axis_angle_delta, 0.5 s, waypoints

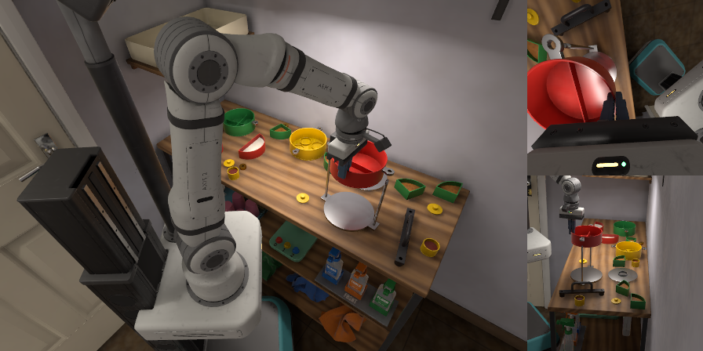R 408 204 239, -1 0 -100, -69 -72 0, 3. Base. Camera 236 -379 810, -5 72 -70, 100 0 -7

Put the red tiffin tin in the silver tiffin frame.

position: 0.3 0.0 -12.1; rotation: 0.69 -0.70 -0.19 0.3; gripper: 0.0
base: 0.0 0.0 0.0
